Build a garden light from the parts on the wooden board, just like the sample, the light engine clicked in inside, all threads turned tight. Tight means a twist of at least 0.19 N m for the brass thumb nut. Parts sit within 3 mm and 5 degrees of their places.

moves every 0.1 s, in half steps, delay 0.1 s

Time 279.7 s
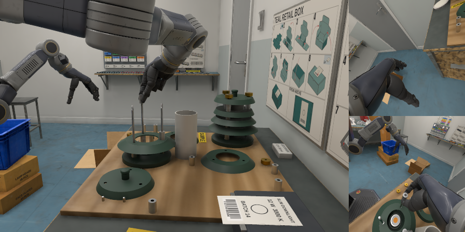C514 R477536437460591490467495594003t515533624i516558626m506545563r490543556l478542551e480491347 L405553517500600500421500438096t515512623i521394624m504394625r487393622l472396602e348550455

R497554499e495522503
R497566499t504522492i501477489e493526504
R497568499e492534510
R499566498e491532508
R499550498e493524507
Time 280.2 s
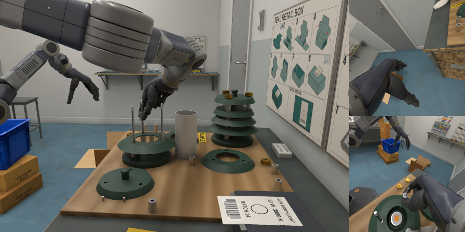C514 R477551437460591490467495594002t514534624i518557626m506545563r490543556l478542551e479498348 L405553517500600500421500438096t515512623i521394624m504394625r487393622l472396602e348550455

R499534498t506523492e494518506
R499518498e497508502
hold
R497500499
hold
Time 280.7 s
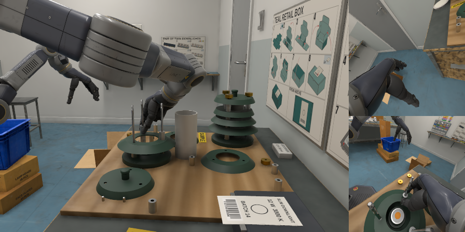C514 R477559437460591490467495594002t516534624i517557626m506545563r490543556l478542551e477502350 L405553517500600500421500438096t515512623i521394624m504394625r487393622l472396602e348550455

hold
hold
Rt503512497i501488496
Rt500499500i500499500
Rt500499500i500501500
Rt500497500i500502500
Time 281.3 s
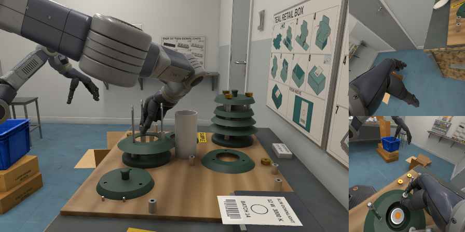C514 R477559437460591490467495594004t516533625i517558626m506545563r490543556l478542551e477502350 L405553517500600500421500438096t515512623i521394624m504394625r487393622l472396602e348550455

Rt500497499i500503499
Rt500493499i499509499m500500502r500499502l500499501
Rt500494500m500498506r500497503l500498504
Ri498506500m500498507r500498506l500499503
Rm500499508r500499504l501499505
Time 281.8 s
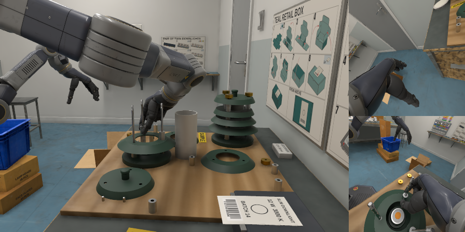C514 R477559437460591490467495594014t516526624i517567625m506545565r490541558l478541553e477502350 L405553517500600500421500438096t515512623i521394624m504394625r487393622l472396602e348550455

Rt499500500r500500503l501499504
R497486499m500500502r500500502l501499504
R497462499m500500502r500500502l500500502
R499434498r500500502l500500502
R499410498r500500502e512456490
